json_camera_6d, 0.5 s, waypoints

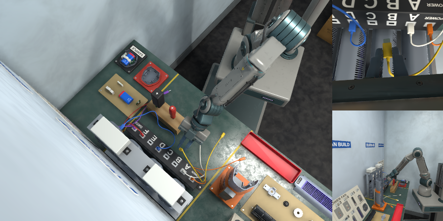R 66 147 1176, -43 73 52, 80 58 -16, 15. Camera 1351, -5 -34 -94
{"arm": {"position": [0.066, 0.147, 1.176], "rotation": [0.422, -0.348, 0.837, 0.797, 0.583, -0.160], "gripper": 0.015}}

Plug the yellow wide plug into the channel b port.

{"arm": {"position": [0.042, 0.202, 1.214], "rotation": [0.508, -0.242, 0.827, 0.741, 0.613, -0.275], "gripper": 0.000}}
